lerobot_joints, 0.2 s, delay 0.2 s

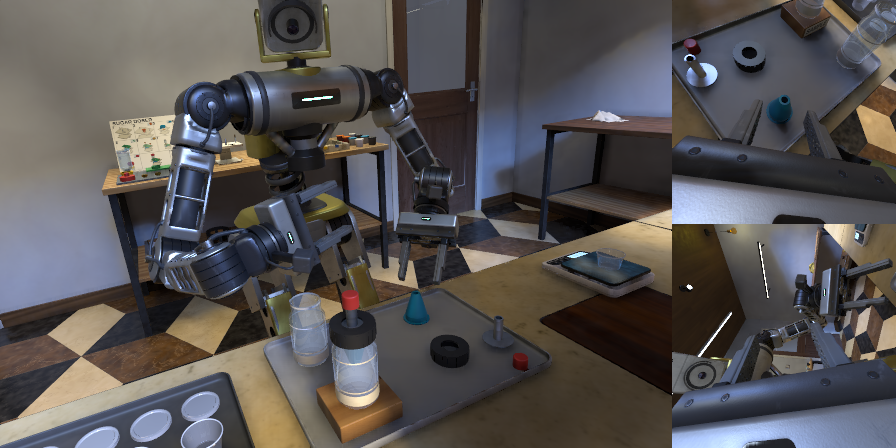R joints 7 24 2 102 -56 91 7, 355 -133 236, -13 98 15, 19 17 -97, 66. L joints 9 28 -37 123 -142 62 -10, 382 21 76, 40 -63 -67, -84 -54 0, 54. Torso joints 392. Base. Camera 890 -473 429, -80 51 -33, 56 83 -8
{"right_j1.pos": 7.1, "right_j2.pos": 23.6, "right_j3.pos": 2.4, "right_j4.pos": 102.2, "right_j5.pos": -55.9, "right_j6.pos": 91.5, "right_j7.pos": 7.3, "right_grip.pos": 60, "left_j1.pos": 9.1, "left_j2.pos": 28.2, "left_j3.pos": -37.1, "left_j4.pos": 122.8, "left_j5.pos": -142.4, "left_j6.pos": 62.3, "left_j7.pos": -9.9, "left_grip.pos": 49, "t1.pos": 392.0, "forward.pos": 0.0, "left.pos": 0.0, "turn_left.pos": 0.0}

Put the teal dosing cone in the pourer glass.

{"right_j1.pos": 7.4, "right_j2.pos": 22.9, "right_j3.pos": 1.7, "right_j4.pos": 100.7, "right_j5.pos": -55.3, "right_j6.pos": 92.4, "right_j7.pos": 6.3, "right_grip.pos": 59, "left_j1.pos": 9.1, "left_j2.pos": 28.2, "left_j3.pos": -37.1, "left_j4.pos": 122.8, "left_j5.pos": -142.4, "left_j6.pos": 62.3, "left_j7.pos": -9.9, "left_grip.pos": 49, "t1.pos": 392.0, "forward.pos": -0.2, "left.pos": 0.0, "turn_left.pos": 0.0}
